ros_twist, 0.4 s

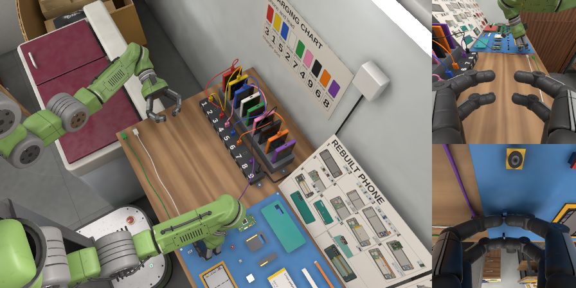R 386 -255 14, -42 -2 -91, 6 -100 0, 1, tips 18 -8 130, 18 9 130, -18 7 129, -18 -6 129. L 496 147 141, 2 -96 -28, -100 -2 0, 24, tips 18 20 131, 18 -20 131, -18 -20 130, -18 19 130. Base. Camera 366 -433 1172, 19 37 -91, 87 -49 -2

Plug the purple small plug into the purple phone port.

right_twist: {linear: {x: 0.007, y: -0.001, z: 0.002}, angular: {x: 0.00, y: 0.00, z: 0.00}}
right_gripper: {position: 0.000}
right_thumb: {thumb_x: 0.000, thumb_y: 0.000, thumb_z: 0.000}
right_index: {index_x: 0.000, index_y: 0.000, index_z: 0.000}
right_middle: {middle_x: 0.000, middle_y: 0.000, middle_z: 0.000}
right_ring: {ring_x: 0.000, ring_y: 0.000, ring_z: 0.000}
left_twist: {linear: {x: 0.000, y: 0.000, z: 0.000}, angular: {x: 0.00, y: 0.00, z: 0.00}}
left_gripper: {position: 0.024}
left_thumb: {thumb_x: 0.000, thumb_y: 0.000, thumb_z: 0.000}
left_index: {index_x: 0.000, index_y: 0.000, index_z: 0.000}
left_middle: {middle_x: 0.000, middle_y: 0.000, middle_z: 0.000}
left_ring: {ring_x: 0.000, ring_y: 0.000, ring_z: 0.000}
cmd_vel: {linear: {x: 0.000, y: 0.000}, angular: {z: 0.000}}
